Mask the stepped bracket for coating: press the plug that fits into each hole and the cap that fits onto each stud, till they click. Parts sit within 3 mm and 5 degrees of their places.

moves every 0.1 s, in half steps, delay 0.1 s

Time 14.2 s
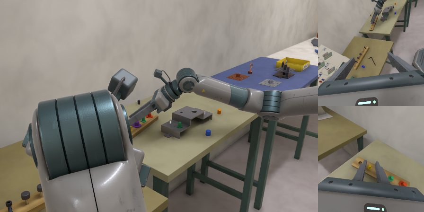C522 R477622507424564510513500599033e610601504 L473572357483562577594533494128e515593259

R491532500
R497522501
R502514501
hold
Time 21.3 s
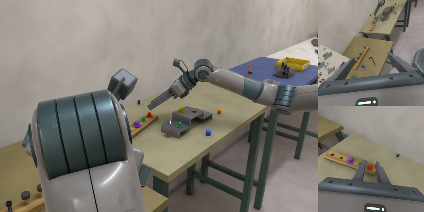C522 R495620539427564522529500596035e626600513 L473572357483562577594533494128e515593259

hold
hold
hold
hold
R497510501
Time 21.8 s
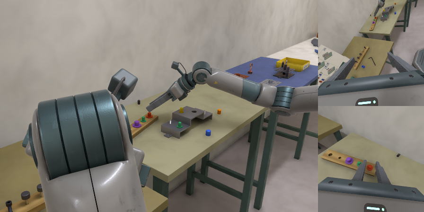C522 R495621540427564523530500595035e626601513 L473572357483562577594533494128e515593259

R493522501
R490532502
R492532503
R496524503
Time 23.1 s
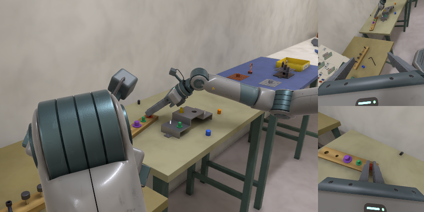C522 R493627540427564523530500596012e625603511 L473572357483562577594533494128e515593259

R502486501
R503470499
R505442498
R514418498
R538400492
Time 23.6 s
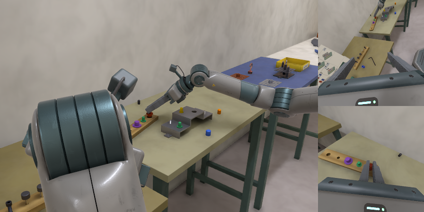C522 R493622540427564523530500595012e624601512 L473572357483562577594533494128e515593259

R565400488e542460535
R593416481
R615440478
R630468475
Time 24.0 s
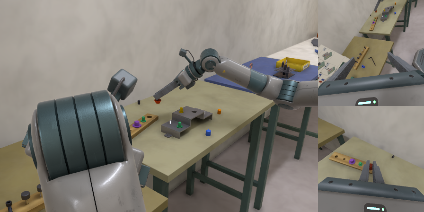C522 R506606538427564524530499595012e634595519 L473572357484562577594533494128e515593259

R635488473
R635504473
R629516472
R609528477
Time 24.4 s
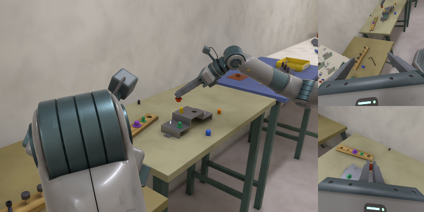C522 R525604534427564524530499595012e650596521 L473572357484562577594533494128e515593259

R583538482
R553540489
R528534494
R511522497
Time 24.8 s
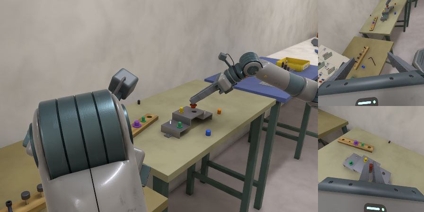C522 R539611531427564523530500595012e667599521 L473572357483562577594533494128e515593259

hold
hold
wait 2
R503502499
R503504499
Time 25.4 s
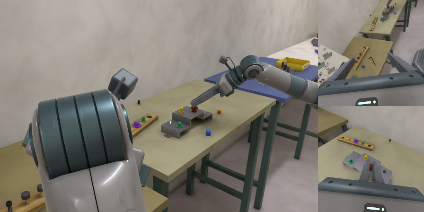C522 R539612531427564523530500595012e667599521 L473572357483562577594533494128e515593259

R504512500
R504518500
R502524501
R502528501499500497500
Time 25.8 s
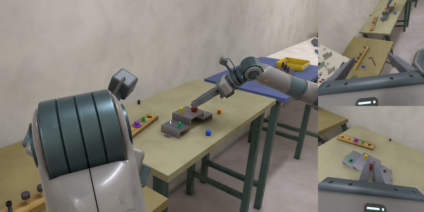C522 R539614531427564523530500596012e668601520 L473572357483562577594533494128e515593259

R503532499498500495500
R503536499497500492500
R503532499
R503530499
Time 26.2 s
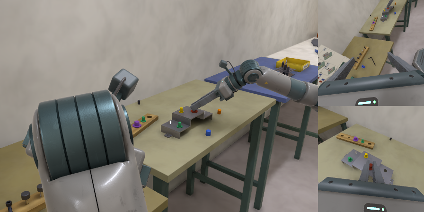C522 R539616531427564523530499596012e668601520 L473572357483562577594533494128e515593259

hold
hold
R503518499497500496500
R503506499499500497500
R503500499498500499500
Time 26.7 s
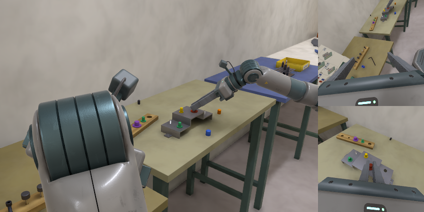C522 R539616531427564523530499596012e668601520 L473572357483562577594533494128e515593259

R503496499
R503494499
hold
hold
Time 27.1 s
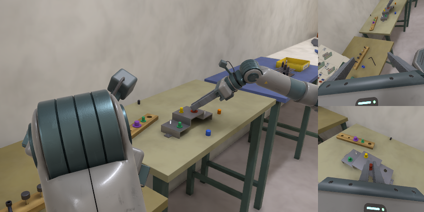C522 R539616531427565523530500596012e668601520 L473572357483562576594533494128e515593259

R503492499499500502510
hold
hold
hold
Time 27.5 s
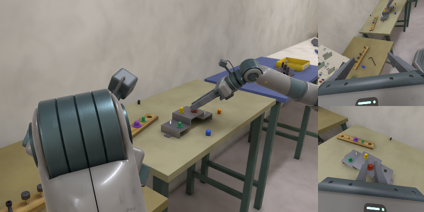C522 R539615531427564523530500596022e668601520 L473572357483562577594533494128e515593259

hold
hold
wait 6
R503486499
R505472494
